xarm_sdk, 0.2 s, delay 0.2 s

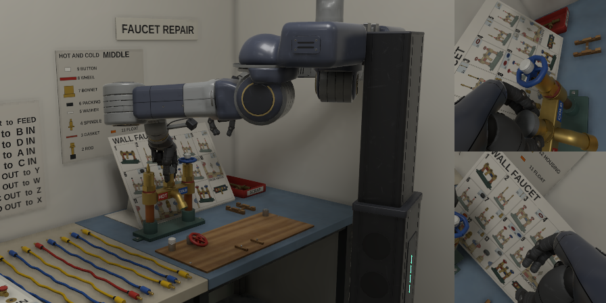R 491 -304 1091, 0 0 -100, 100 4 0, 30, tips 15 24 124, 24 69 125, 7 69 125, -10 40 66, -22 39 60. L 542 -80 988, 0 0 -100, -42 91 0, 24, tips 15 -27 125, 25 -65 126, 6 -66 125, -10 -42 56, -22 -41 51. Base. Camera -394 1158 1380, 50 -84 -20, -86 -51 0
right.set_servo_cartesian([491.3, -304.1, 1091.2, 179.8, -0.2, 92.3])
right.set_gripper_position(263)
right.move_thumb(15.1, 24.4, 124.2)
right.move_index(23.8, 68.9, 124.9)
right.move_middle(6.7, 69.2, 125.1)
right.move_ring(-10.3, 40.0, 65.8)
right.move_little(-21.6, 39.2, 59.9)
left.set_servo_cartesian([542.5, -80.4, 987.6, -179.9, -0.1, -155.1])
left.set_gripper_position(213)
left.move_thumb(14.6, -26.7, 124.7)
left.move_index(24.8, -65.5, 125.8)
left.move_middle(5.7, -66.0, 125.3)
left.move_ring(-10.1, -42.2, 56.2)
left.move_little(-21.8, -41.4, 50.8)
base.move(0.0, 0.0, 0.0)

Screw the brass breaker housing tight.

right.set_servo_cartesian([491.1, -303.9, 1091.4, 179.8, -0.2, 92.3])
right.move_thumb(15.0, 24.5, 124.3)
right.move_index(23.7, 68.4, 124.9)
right.move_ring(-10.4, 40.2, 65.4)
right.move_little(-21.1, 39.6, 59.2)
left.set_servo_cartesian([541.7, -80.3, 986.7, -180.1, 0.1, -124.6])
left.set_gripper_position(301)
left.move_thumb(14.6, -22.6, 124.6)
left.move_index(24.7, -71.8, 125.8)
left.move_middle(5.7, -72.0, 125.2)
left.move_ring(-10.1, -42.2, 60.2)
left.move_little(-21.8, -40.4, 53.8)
base.move(0.1, 0.0, 0.0)
